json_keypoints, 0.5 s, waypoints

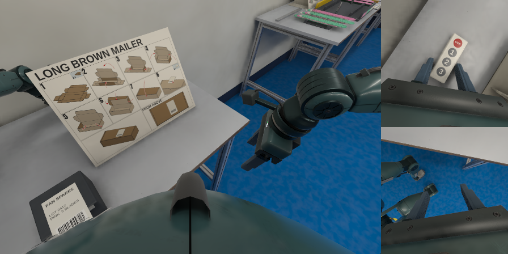R 334 -149 128, 10 25 -96, 92 -39 -1, 69. L 627 448 19, 42 -21 -88, -44 -90 0, 48. Base. Head 0 50. Camera 106 0 500, 64 0 -77, 0 -100 0
{"right": {"points": [322.3, -178.7, 244.0, 293.1, -131.1, 129.0, 374.6, -166.0, 128.0]}, "left": {"points": [576.6, 473.3, 124.7, 612.3, 417.9, 18.8, 642.3, 478.9, 18.9]}, "base": [0.0, 0.0, 0.000], "head": [-0.001, 0.872]}

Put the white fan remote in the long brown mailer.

{"right": {"points": [322.4, -178.5, 243.9, 293.2, -130.9, 128.8, 374.6, -165.8, 127.8]}, "left": {"points": [576.6, 472.9, 124.7, 618.2, 429.1, 18.9, 636.6, 466.6, 18.8]}, "base": [-0.1, 0.2, 0.000]}
